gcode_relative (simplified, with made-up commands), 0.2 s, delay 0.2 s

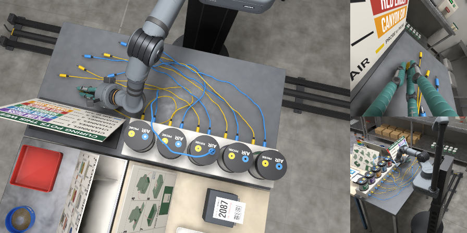R 521 -488 30, -12 -85 -51, -16 -49 86, 15. Base. Camera 769 -69 1058, -20 -1 -98, -19 98 3

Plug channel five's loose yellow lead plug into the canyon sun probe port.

G91 G1 X-0.8 Y17.6 Z30.7 A1.5 B-4.8 C-4.7 S0.0
